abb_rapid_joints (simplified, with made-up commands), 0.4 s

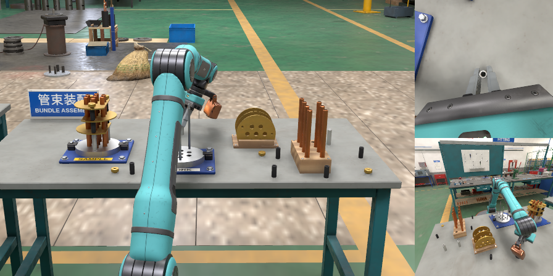R joints 30 28 78 21 92 47, 794 -323 49, -9 46 -88, 98 19 0, 15. Base. Camera -1176 277 680, 89 -32 -32, -34 -94 0
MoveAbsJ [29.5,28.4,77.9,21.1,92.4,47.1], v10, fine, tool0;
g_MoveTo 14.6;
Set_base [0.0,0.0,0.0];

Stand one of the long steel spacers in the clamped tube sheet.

MoveAbsJ [29.7,27.0,78.1,21.1,93.5,47.3], v20, fine, tool0;
g_MoveTo 0.0;
Set_base [0.2,-0.1,0.0];
